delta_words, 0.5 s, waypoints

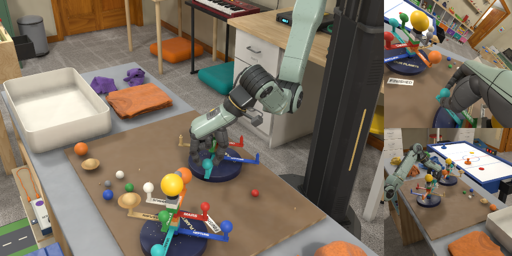R 41 666 896, 0 100 0, -100 0 -3, 13, tips 20 34 149, 20 78 150, 8 54 76, -13 51 68. Base. Camera 1543, 0 53 85, 100 0 0

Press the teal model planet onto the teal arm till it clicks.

R down 5 tipaway 0 close 13t503529490i505472489m500499501r500500501 B500500500
